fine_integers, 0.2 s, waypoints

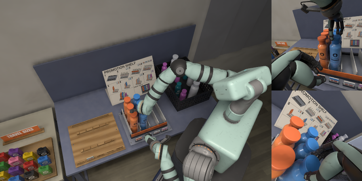R 441 -10 241, 0 0 -100, 51 -86 0, 38, tips 13 13 105, 21 63 105, 5 63 105. L 291 109 225, 8 -57 -82, -99 -16 1, 13, tips 13 -27 104, 20 -52 106, 6 -52 105. Base. Camera 48 576 1348, 38 -49 -79, -80 -60 -1
44095,-1023,24058,-30259,-8333,-26,3809,1308,1268,10477,2058,6349,10531,527,6324,10543,29060,10867,22525,20278,-17249,6385,1256,1268,-2695,10448,1993,-5201,10555,561,-5220,10508,0,0,0

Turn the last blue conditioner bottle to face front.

44113,-1219,24113,-30372,-7938,-7,2353,1539,4083,9754,1823,4864,10221,499,4948,10118,29055,10839,22529,20288,-17263,6384,1240,1276,-2681,10449,1993,-5207,10554,560,-5225,10506,-11,2,-4
